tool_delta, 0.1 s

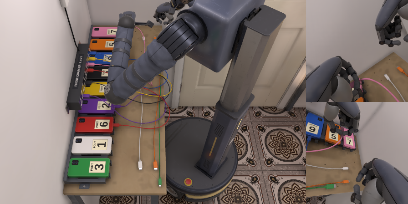R 52 1003 1190, 0 100 0, -86 0 51, 0, tips 17 36 106, 18 58 108, 7 43 74, -10 40 66, -21 39 60. L -102 990 1149, -2 95 31, 2 31 -95, 0, tips 18 -41 107, 19 -53 108, 7 -46 63, -11 -43 55, -22 -42 51. Base. Camera 1144, 0 82 58, 100 0 0

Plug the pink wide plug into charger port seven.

R501499499500500500499t500500500i500500499m500500500r500500499l500500500 L500501499500500500500t501489493i502510494m500500500r500500500l501500500 B500500501
